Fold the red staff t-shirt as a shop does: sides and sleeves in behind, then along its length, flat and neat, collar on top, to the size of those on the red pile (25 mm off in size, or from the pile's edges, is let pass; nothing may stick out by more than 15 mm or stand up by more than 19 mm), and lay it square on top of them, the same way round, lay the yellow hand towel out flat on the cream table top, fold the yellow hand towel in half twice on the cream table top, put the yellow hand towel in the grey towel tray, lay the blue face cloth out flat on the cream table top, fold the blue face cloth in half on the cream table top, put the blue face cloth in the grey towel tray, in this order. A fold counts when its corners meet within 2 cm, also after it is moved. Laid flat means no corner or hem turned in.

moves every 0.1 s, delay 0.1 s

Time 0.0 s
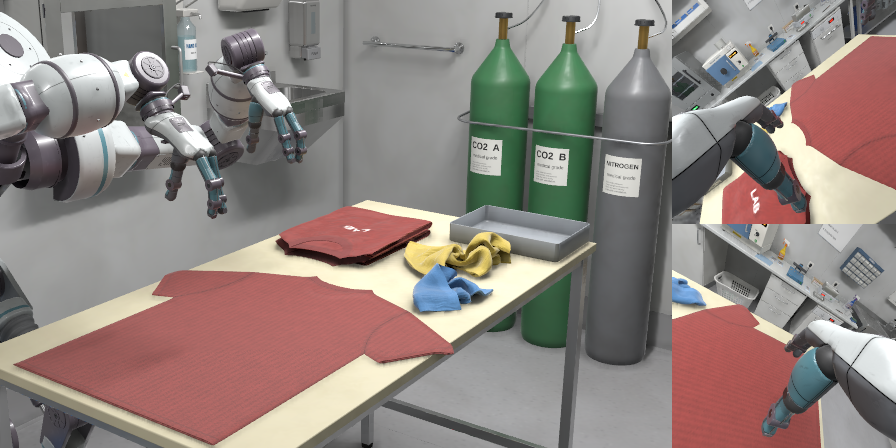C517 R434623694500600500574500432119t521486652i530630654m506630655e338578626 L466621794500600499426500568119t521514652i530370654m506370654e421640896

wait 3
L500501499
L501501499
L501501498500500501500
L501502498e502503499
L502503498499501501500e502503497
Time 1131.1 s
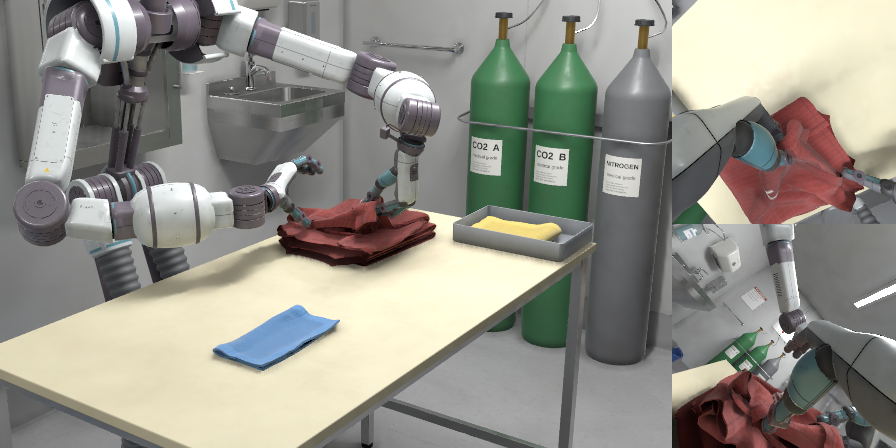C517 R485656823561552559512420558118t521489653i530627654m506627655e344646746 L526658809434559547452419534000t521451654i531433656m506435655e527594904

R496500495501500502500t500510501i500490501m500492500
R494500493501500502500t500511500i500490500m500490500
R493500490501501503500t500509500i500490500m500489500
R492501489501501504500t500509500i500490500m500489500e491492492
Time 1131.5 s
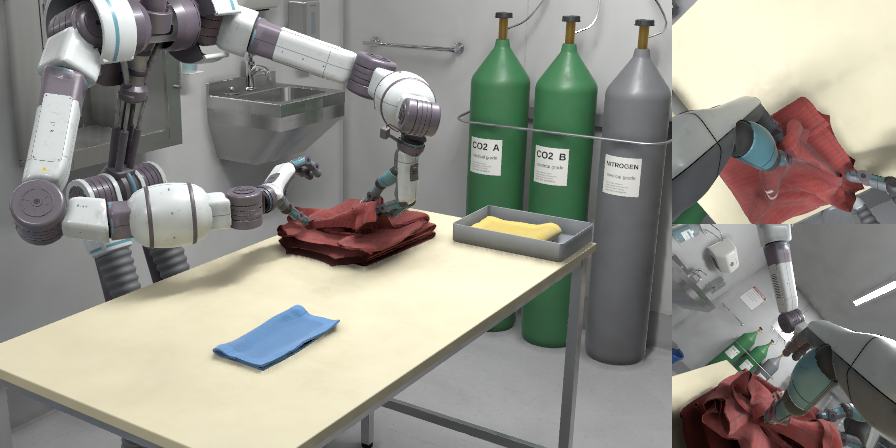C517 R484656821560553560514419557097t522500654i530616655m506619655e342645746 L526658809434559547452419534000t521451654i531433656m506435655e527594904

R491500489501500504500t500509500i500490500m500489500e491491491
R491500489502500504500t500509500i500490500m500490500e491491493
R492500489502501504500t500508500i500490500m500490500
R492501489501501504500t500508500i500490500m500489500
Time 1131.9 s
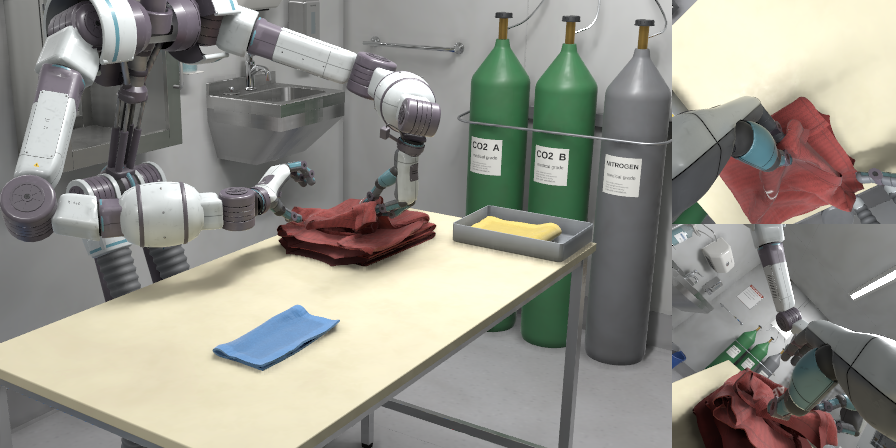C517 R480656817557555561520419555072t522511654i530602655m506605655e339641742 L525658809434558547452419534000t521451654i531433656m506435655e527594904

R492501492501500504500t500508500i500495500m500489500
R494500493501500504500t500509500i500494500m500495500
R496501495501500503500t500498500i500498500
R496502496500500503500t500502499i500494499m500497499
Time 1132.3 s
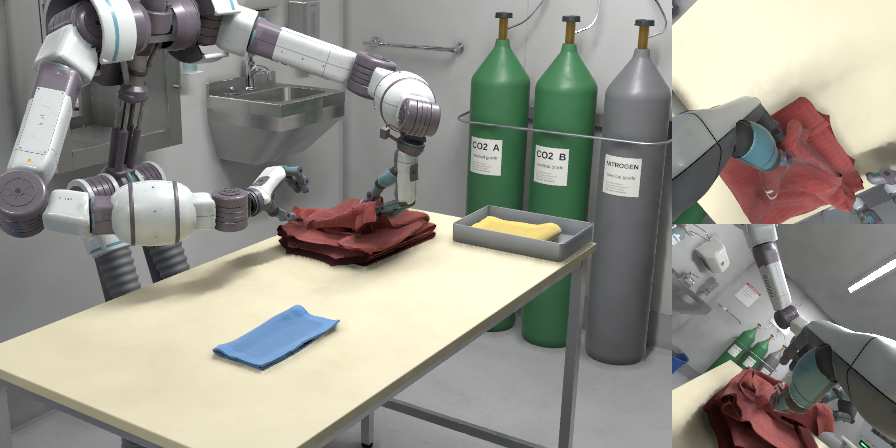C517 R477656813554558561525420554051t522521654i530593655m506593655e335638740 L525658809434559547452419534000t521451654i531433656m506435655e527594904

R496503496500500504500i500499500m500498500
R496502497500500504500t500501500i500499500m500499500
R496503497500500504500t500506499i500497499m500498499
R495504497500500504500t500501500i500501500m500499500
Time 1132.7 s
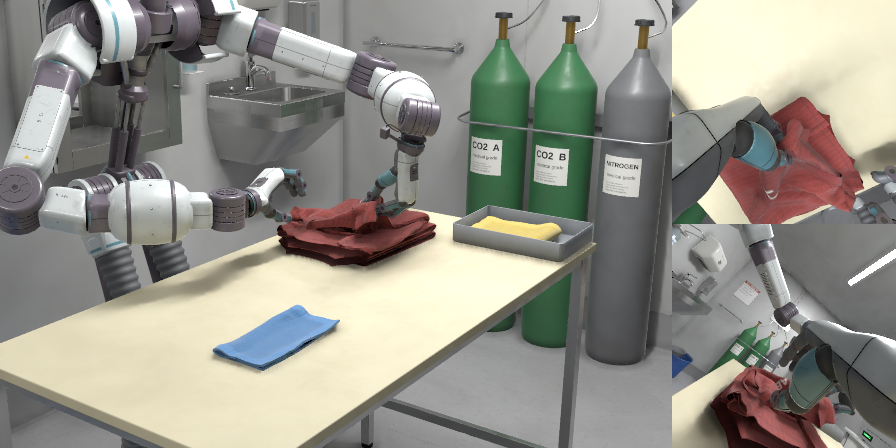C517 R475657811551560561529421554047t522523653i530590655m506591655e334636738 L526658809434559547452419534000t521451654i531433656m506435655e527594904

R496504498500500505500t500501500i500501500
R496504499500500505500t500500501
R496503498500500504500t500501500i500501500
R496503498500500503500e499493494
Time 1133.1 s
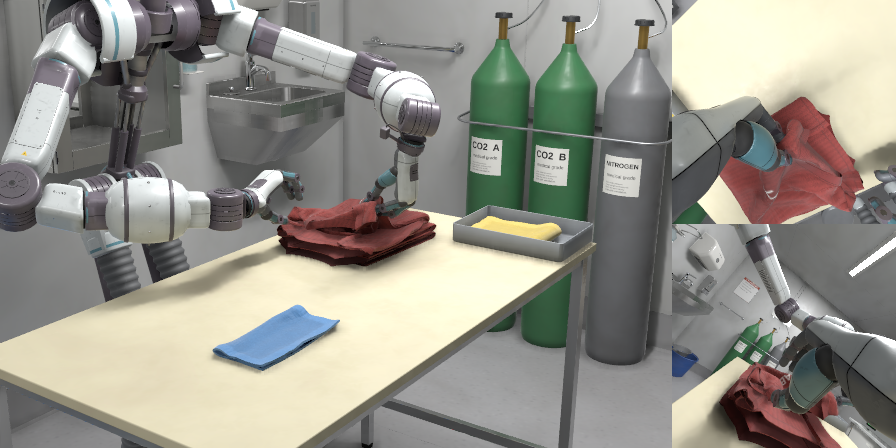C517 R473659810547564561535423554045t522525653i530590655m506590655e333634736 L526658809434559547452419534000t521451654i531433656m506435655e527594904

R498503499499500503500
R498502499
R498502500500500502500
hold
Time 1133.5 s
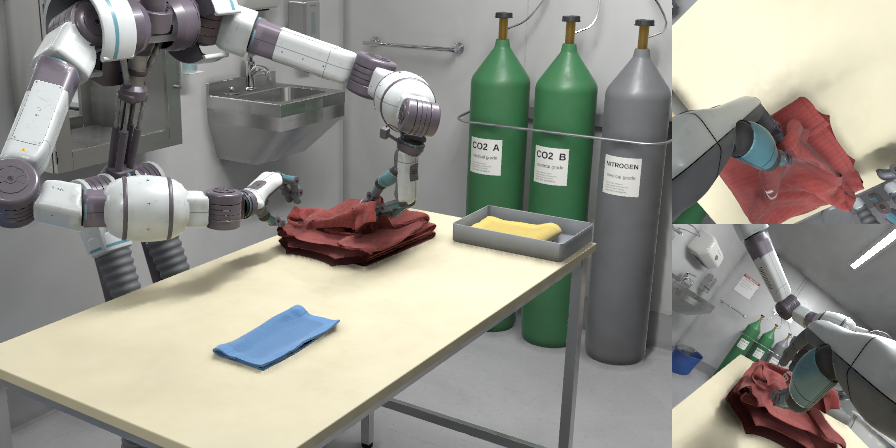C517 R471660809544566561538425554044t522526653i530590655m506590655e333631734 L526658809434559547452419534000t521451654i531433656m506435655e527594904

hold
hold
hold
R500500502499500501500
R499499505498500501500
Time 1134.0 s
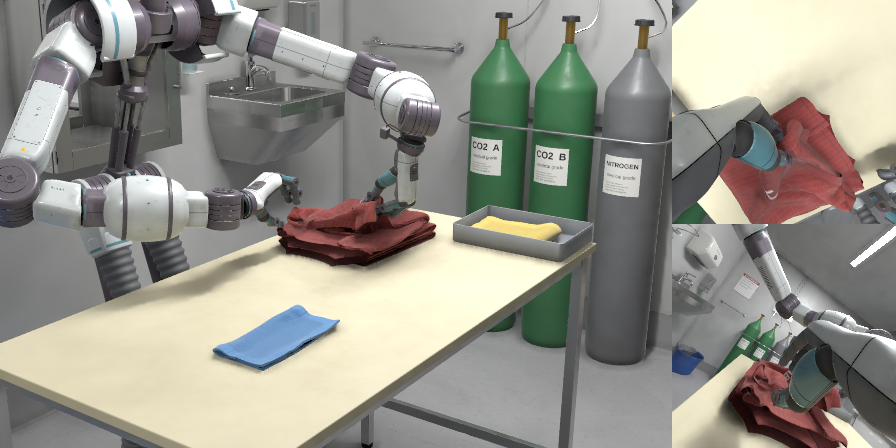C517 R471661810543567561539425554044t522526653i530590655m506590655e333631734 L526658809434559547452419534000t521451654i531433656m506435655e527594904

R499497509497500502500
R499497512496500503500
R500497515496500503500
R500497516496500502500
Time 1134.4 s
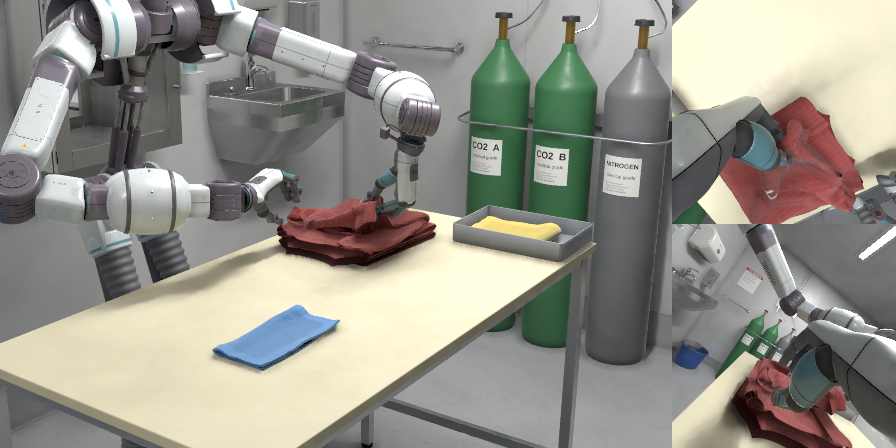C517 R470660814541571557541430558044t522526653i530590655m506590655e335628732 L525658809434559547452419534000t521451654i531433656m506435655e527594904

R500498515497500502500
R500499513498500501500
R501500512e507496496
R502501511e507498498
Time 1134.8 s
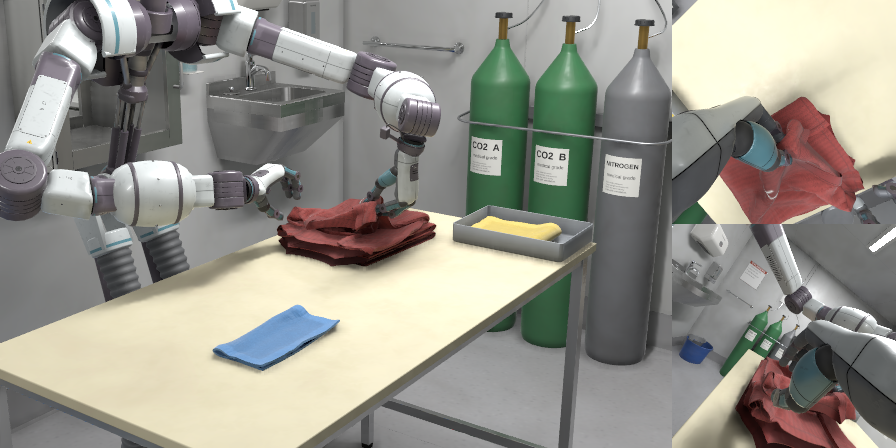C517 R471660820539574554543433560044t522526653i530590655m506590655e338625729 L526658809434558547452419534000t521451654i531433656m506435655e527594904

R503502509e506502500
R503504510e506505502
R502505509e505505502
R502504508e505503502
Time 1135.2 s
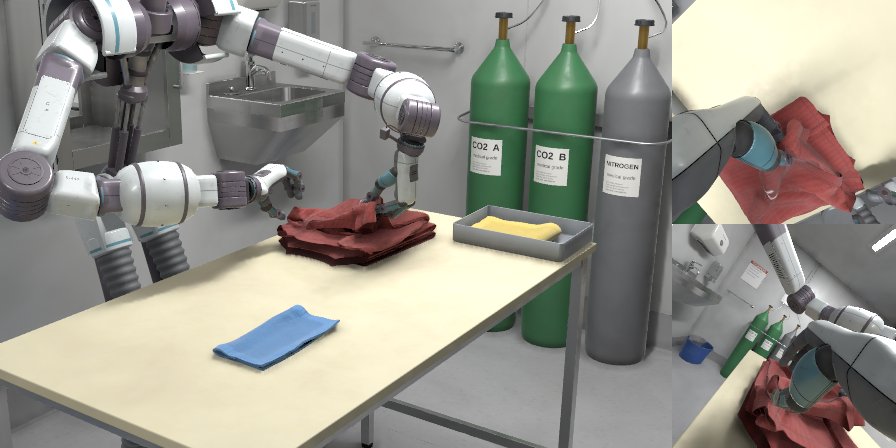C517 R472661825539574554543433560044t522526653i530590655m506590655e341626729 L525658809434558547452419534000t521451654i531433656m506435655e527595904

R502504506e504503502
R502502504e503502502
Re501501501
hold
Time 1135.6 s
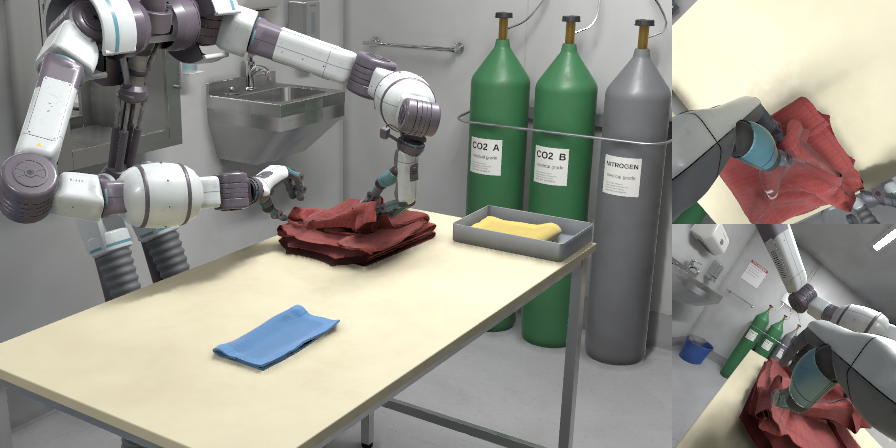C517 R472662827539574554543433560044t522526653i530590655m506590655e343627730 L526658809434559547452419534000t521451654i531433656m506435655e527594904

hold
hold
R500500500
hold
R500501500499501501500
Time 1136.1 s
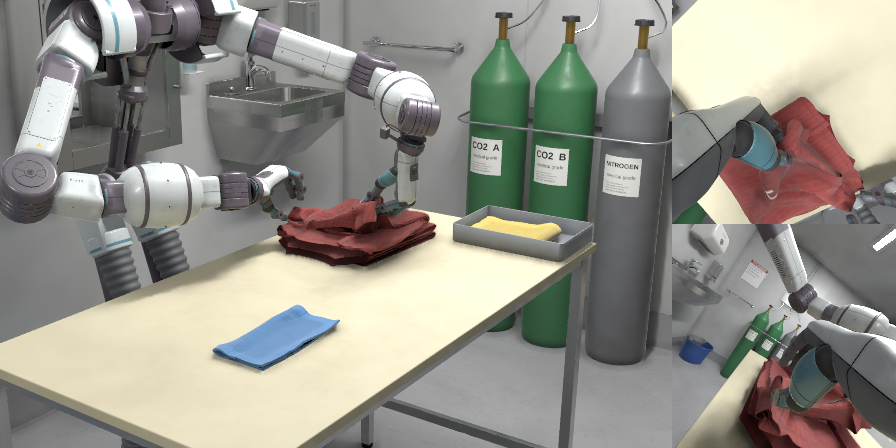C517 R472662827539574554543433560044t522526653i530590655m506590655e343627730 L525658809434559547452419534000t521451654i531433656m506435655e527594904

R500502500
R500503500
R500503500
R500503500
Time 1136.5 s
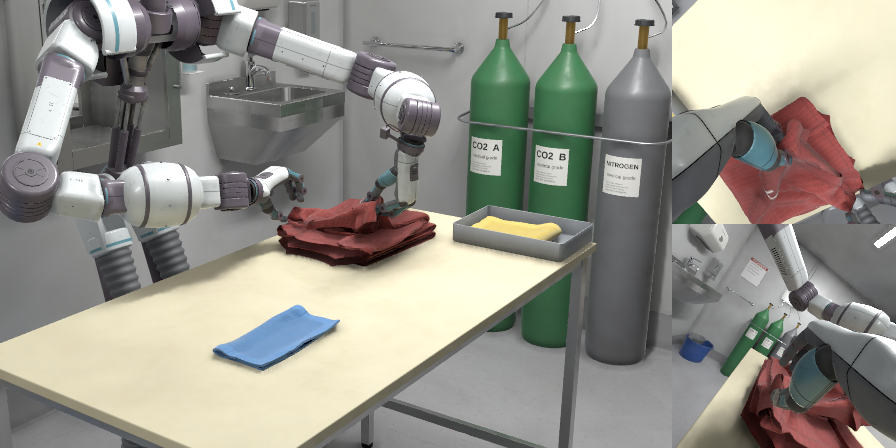C517 R472663827539575553544434561044t522526653i530590655m506590655e343627729 L526658809434558547452419534000t521451654i531433656m506435655e527594904

R499503501
R499504501
R500504500
R500504500
